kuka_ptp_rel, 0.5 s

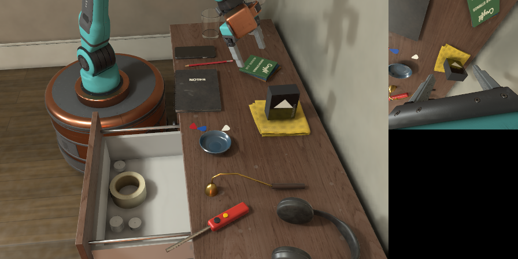R joints -41 13 83 11 62 0, 649 560 418, 18 37 -91, -64 75 18, 88. Camera 1617 304 1064, -72 6 -69, 10 100 -1

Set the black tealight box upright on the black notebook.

PTP_REL {A1 3.79, A2 0.90, A3 2.95, A4 14.20, A5 -7.03, A6 -29.03}
